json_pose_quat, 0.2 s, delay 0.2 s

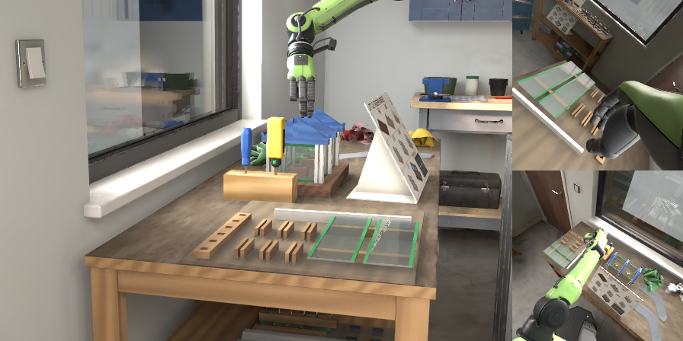R 179 -743 264, 2 0 -100, 100 -6 2, 22, tips 15 28 125, 24 65 126, 7 65 126, -10 40 66. Base. Camera 1878 -859 451, -98 0 -19, 0 100 0
{"arm": {"position": [0.179, -0.743, 0.264], "rotation": [0.007, 0.726, 0.687, 0.009], "gripper": 0.022, "thumb": [0.015, 0.028, 0.125], "index": [0.024, 0.065, 0.126], "middle": [0.007, 0.065, 0.126], "ring": [-0.010, 0.040, 0.066]}, "base": [0.000, 0.000, 0.000]}

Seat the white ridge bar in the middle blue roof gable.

{"arm": {"position": [0.184, -0.743, 0.264], "rotation": [0.006, 0.726, 0.687, 0.009], "thumb": [0.015, 0.029, 0.125], "middle": [0.007, 0.064, 0.126]}, "base": [0.000, 0.000, 0.001]}
